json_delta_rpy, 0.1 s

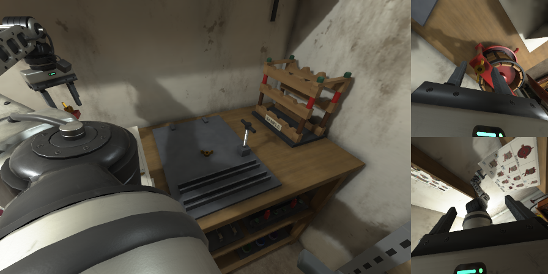R 169 60 273, -25 96 11, -50 -3 -86, 110. L -19 742 257, 0 0 -100, -92 -39 0, 56. Base. Head 57 38. Camera 87 73 520, 43 66 -61, 84 -54 0

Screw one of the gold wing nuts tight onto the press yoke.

{"left": {"position": {"x": -4.3, "y": -6.7, "z": 0.2}, "rotation": {"roll": 0.0, "pitch": 0.0, "yaw": 1.0}}}
